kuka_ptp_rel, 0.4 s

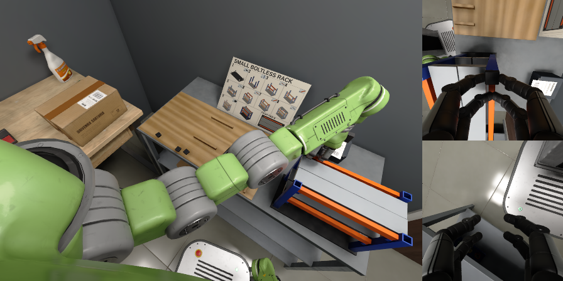R joints -20 -8 -12 51 150 44 96, 158 -221 516, -1 -20 -98, -31 93 -19, 40, tips 18 -28 147, 18 28 147, -18 28 147, -18 -28 147. L joints -41 52 32 21 135 130 -17, 538 -212 1078, -1 -3 -100, 98 -21 0, 19, tips 18 16 146, 18 -19 146, -18 -5 145, -18 5 145. Torso joints 792. Base. Head 20 55. Camera 101 22 1628, 54 20 -82, 34 -94 0

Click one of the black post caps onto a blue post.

R: PTP_REL {A1 0.11, A2 0.01, A3 0.01, A4 0.01, A5 0.01, A6 0.02, A7 -0.14}
R: GRIP(39.8)
L: PTP_REL {A1 0.02, A2 0.26, A3 -0.33, A4 -0.06, A5 0.12, A6 -0.18, A7 0.09}
L: GRIP(29.7)
L: SET_thumb({thumb_x 0.0, thumb_y 21.5, thumb_z 7.0})
L: SET_index({index_x 0.0, index_y -28.5, index_z 10.0})
L: SET_middle({middle_x 0.0, middle_y -28.0, middle_z 11.8})
L: SET_ring({ring_x 0.0, ring_y 28.0, ring_z 11.8})
